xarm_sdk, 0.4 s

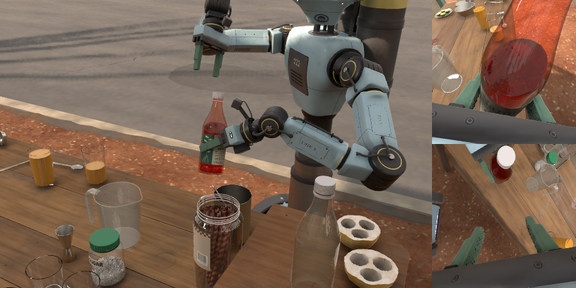R 449 60 373, 29 44 -85, 85 29 44, 69. L 489 240 196, 66 -53 -53, -74 -57 -35, 62. Camera 813 1308 758, -27 -86 -44, -95 30 1
right.set_servo_cartesian([449.3, 60.3, 372.7, 152.7, -16.9, 117.1])
right.set_gripper_position(531)
left.set_servo_cartesian([488.9, 240.4, 196.5, -146.4, -50.6, -79.8])
left.set_gripper_position(481)

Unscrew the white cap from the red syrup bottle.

right.set_servo_cartesian([451.1, 74.0, 353.6, 158.2, -18.9, 106.5])
right.set_gripper_position(508)
left.set_servo_cartesian([514.0, 173.3, 156.3, -143.6, -45.2, -88.3])
left.set_gripper_position(408)
